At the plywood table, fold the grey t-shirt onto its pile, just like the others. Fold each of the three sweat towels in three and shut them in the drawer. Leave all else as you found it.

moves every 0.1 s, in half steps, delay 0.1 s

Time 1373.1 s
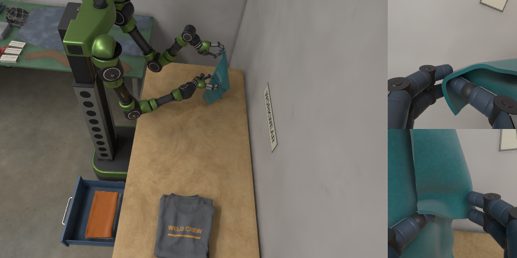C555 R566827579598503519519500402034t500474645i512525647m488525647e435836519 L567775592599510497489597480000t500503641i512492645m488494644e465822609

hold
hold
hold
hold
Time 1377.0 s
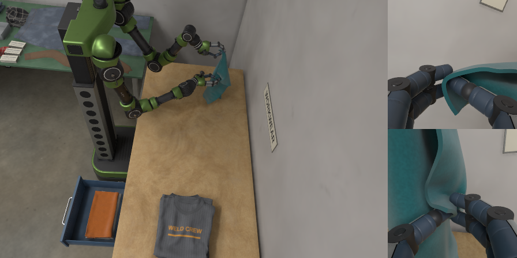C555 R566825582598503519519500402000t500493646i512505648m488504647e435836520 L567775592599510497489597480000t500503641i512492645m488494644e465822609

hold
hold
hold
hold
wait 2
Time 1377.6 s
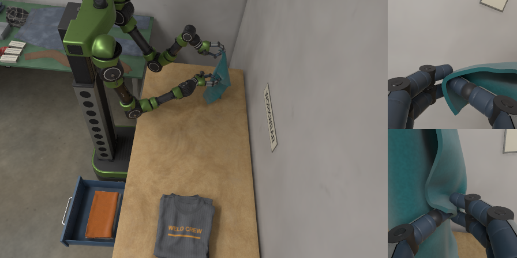C555 R566825582598503519519500402000t500493646i512505648m488504647e435836520 L567775592599510497489597480000t500503641i512492645m488494644e465822609

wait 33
R496498497
R497498491498500502500 L498498500498500500500
R499498482 L500498498496500501500
R501498472495500503500 L502500498493500503500
R503498462495500505500 L506500499489500504500
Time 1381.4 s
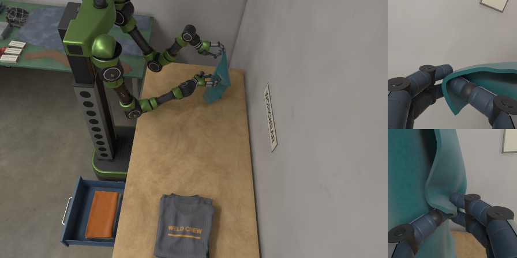C555 R566825581598504519519499402000t500493646i512505648m488504647e435836520 L567775591599511496489597478000t500503641i512492645m488494644e465822609

R504498454493500507500 L509500497487500506500
R505498446490500508500 L509500497484500507500
R508496443490500508500 L509500495484502507500
R508496443488500508500 L509502497484502507500
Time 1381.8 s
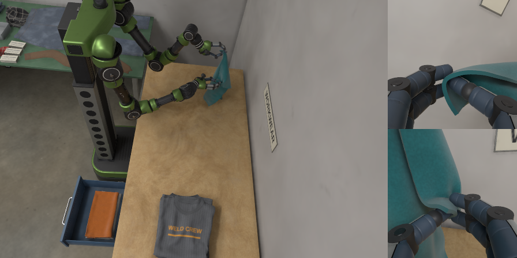C555 R567825573598509519519496402000t500493646i512505648m488504647e435836519 L569775591599514496486595471000t500503641i512492645m488494644e467821610

R508494444488500508500 L509502497484502507500
R508494444486500508500 L511502498483500507500
R507490446486500508500 L511500498483500507500
R509484447484500507500 L511502496484500507500
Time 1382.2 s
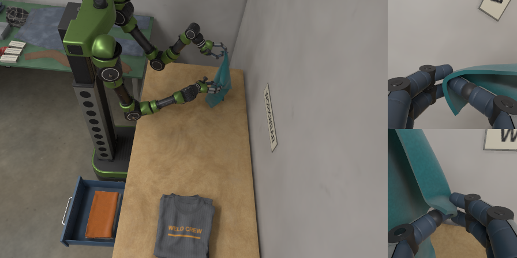C555 R568824564597514518520490403000t500493646i512505648m488504647e436836517 L571776591598517494481591463000t500503641i512492645m488494644e469820611

R509478447483500507500 L509502495484500507500
R509470447483498507500 L509502495484500507500
R509464449481498507500 L509502497484500507500
R509460449481498507500 L511502498484500509500
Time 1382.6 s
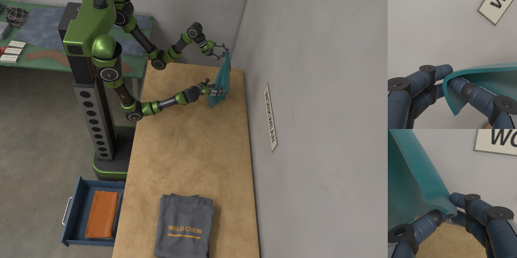C555 R570821556596520518521482404000t500493646i512505648m488504647e439835516 L573777590597521492478587455000t500503641i512492645m488494644e471819611

R511456451481498507500 L509502497484500509500
R510454453481498507500 L509502497484500509500
R510454457481498507500 L509502497484500507500
R509454459481498507500 L509502495484500507500
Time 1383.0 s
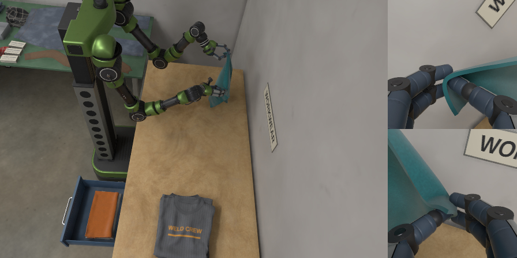C555 R572814548595525517523473407000t500493646i512505648m488504647e445834515 L575778589596525490473581448000t500503641i512492645m488494644e473817612

R511454463483498505500 L509502497484498507500
R510454465483498505500 L509504497484498509500
R510454467483498505500 L509504497484498509500
R509452469483498505500 L509504495484500509500
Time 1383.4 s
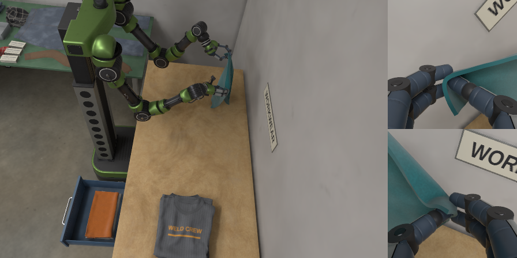C555 R574808542594529515526464410000t500493646i512505648m488504647e452831514 L576778589595529489470575441000t500503641i512492645m488494644e474816613

R509450469483498505500 L509504495484500509500
R511448473483498505500 L509504495484500509500
R511446473483498505500 L509504495484498509500
R510444475485498505500 L509504495484498509500
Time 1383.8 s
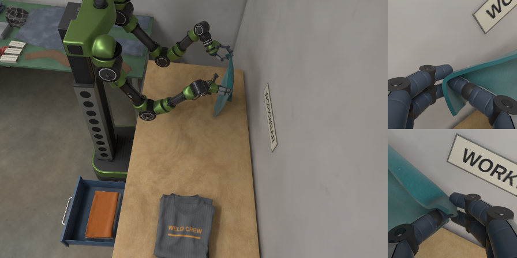C555 R576800537593533513528457414000t500494645i512505648m488504647e460827513 L578780588593533486467568435000t500503641i512492645m488494644e476815614

R508442475485496505500 L509504497486498510500
R510442477485496505500 L509504497486498510500
R509444481485498503500 L509504497486498508500
R507450485487498504500m500478488 L507502497488498508500
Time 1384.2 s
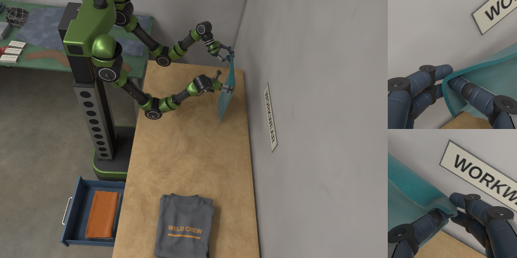C555 R578791533592537512531450419000t500494645i512505648m488504647e468822512 L580781587592537485464560429000t500503641i512492645m488494644e478814615

R504458489489498502500 L505502497491498506500
R501468492491498503500 L502502498493498505500
R501478496 L500500498
R500486498
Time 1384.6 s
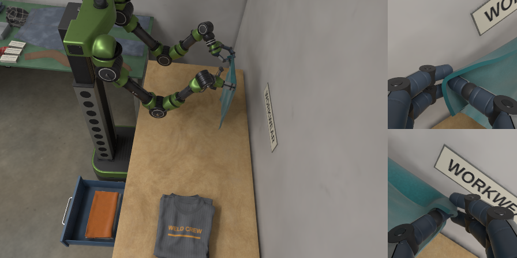C555 R579785531591539511532446422000t500494645i512505648m488504647e475817511 L581781587591539484463555426000t500503641i512492645m488494644e479813615

L498498500498500500500
hold
hold
hold
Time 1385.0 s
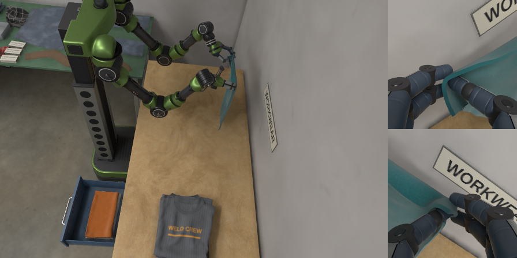C555 R580784531591539511533446423000t500494645i512505648m488504647e476816511 L582781587590539484463555425000t500503641i512492645m488494644e479813615

hold
hold
hold
hold
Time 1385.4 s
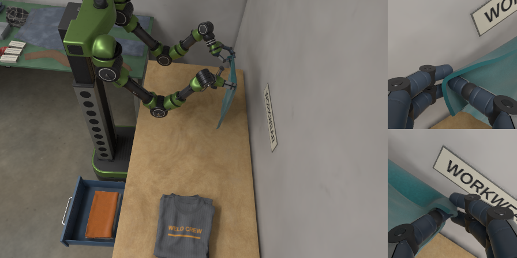C555 R580784531591539511533446423000t500494645i512505648m488504647e476816511 L582782587591539484463555425000t500503641i512492645m488494644e478813615

hold
hold
hold
hold
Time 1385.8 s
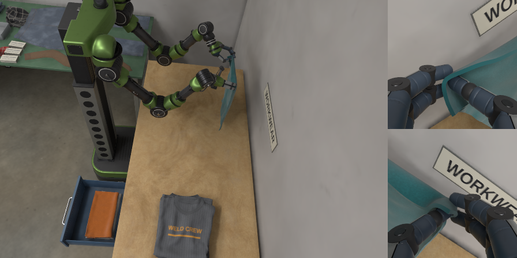C555 R580784531591539511533446423000t500494645i512505648m488504647e476816511 L582782587591539484463555425000t500503641i512492645m488494644e478813615

hold
hold
hold
hold
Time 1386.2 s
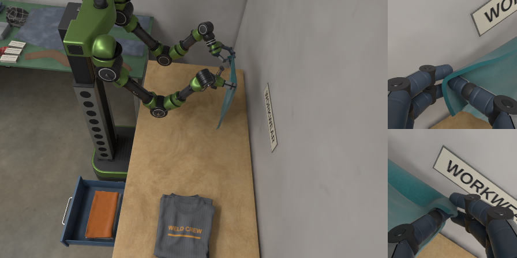C555 R580784531591539511533446423000t500494645i512505648m488504647e476816511 L582782587591539484463555425000t500503641i512492645m488494644e478813615

hold
hold
hold
hold
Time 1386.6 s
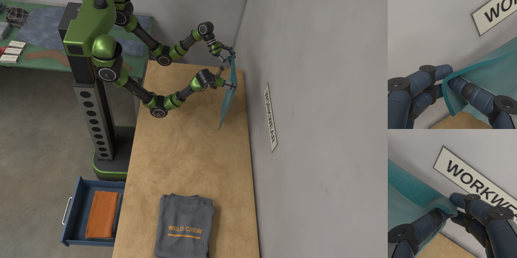C555 R580784531591539511533446423000t500494645i512505648m488504647e476816511 L582782587591539484463555425000t500503641i512492645m488494644e478813615

hold
hold
hold
hold
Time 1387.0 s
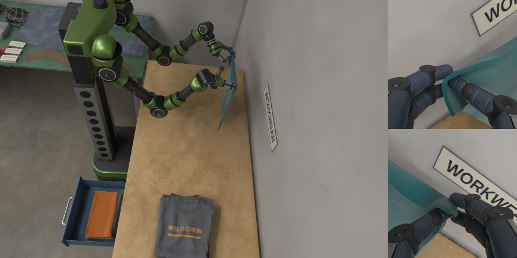C555 R580784531591539511533446423000t500494645i512505648m488504647e476816511 L582782587591539484463555425000t500503641i512492645m488494644e478813615

hold
hold
hold
hold
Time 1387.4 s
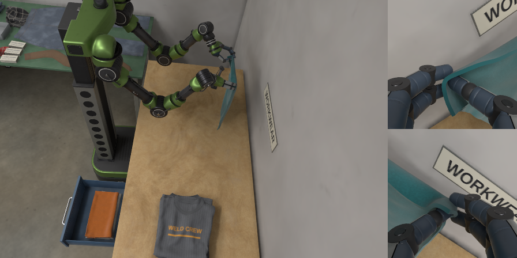C555 R580784531591539511533446423000t500494645i512505648m488504647e476816511 L582782587591539484463555425000t500503641i512492645m488494644e478813615

hold
hold
hold
hold
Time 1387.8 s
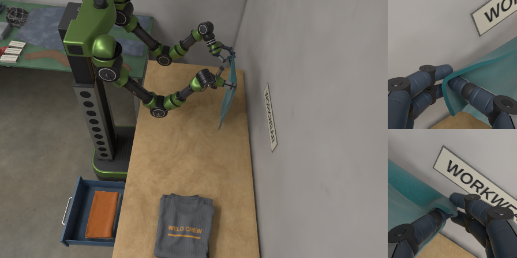C555 R580784531591539511533446423000t500494645i512505648m488504647e476816511 L582782587591539484463555425000t500503641i512492645m488494644e478813615

hold
hold
hold
hold
